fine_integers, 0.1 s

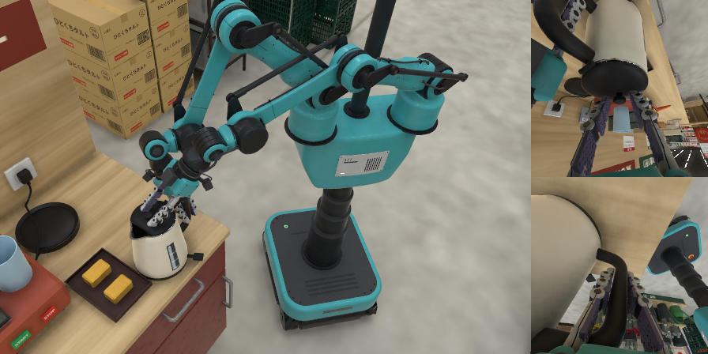R 212 -599 940, 22 27 -94, -71 70 4, 22. L 304 -692 1080, 11 -63 -77, 94 31 -12, 37. Camera 1025 -595 1987, -65 18 -74, 20 98 6
21243,-59917,94037,-10744,26064,2476,2220,30365,-69237,108007,14660,21140,-6637,3749

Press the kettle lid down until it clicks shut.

21253,-59921,94045,-10769,25968,2149,0,30418,-69156,108206,14660,21148,-6639,3729
